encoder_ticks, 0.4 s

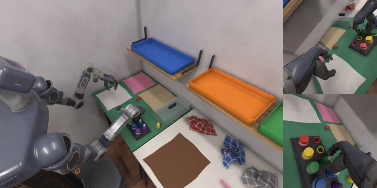R joints -39 33 30 87 3 -84 -28, 529 -3 56, -2 2 -100, 79 62 0, 34, tips 15 22 125, 24 71 125, 7 71 125, -10 41 65, -21 39 60. L joints 45 40 -30 109 40 -104 -11, 480 272 172, -1 0 -100, -94 34 0, 33, tips 15 -22 124, 24 -70 125, 6 -70 125, -10 -40 66, -21 -39 60. Torso joints 521. Base. Camera 233 -584 915, 37 62 -69, 82 -56 -6
1604,2419,2385,3040,2077,1096,1727,34,15,22,125,24,71,125,7,71,125,-10,41,65,-21,39,60,2559,2499,1708,3283,2509,859,1921,33,15,-22,124,24,-70,125,6,-70,125,-10,-40,66,-21,-39,60,521,0,0,2048

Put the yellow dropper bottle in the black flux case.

1609,2438,2379,3053,2069,1065,1731,40,15,19,125,24,74,125,6,75,125,-10,41,65,-21,39,60,2559,2499,1708,3283,2509,859,1921,33,15,-22,124,24,-70,125,6,-70,125,-10,-40,66,-21,-39,60,521,0,0,2048
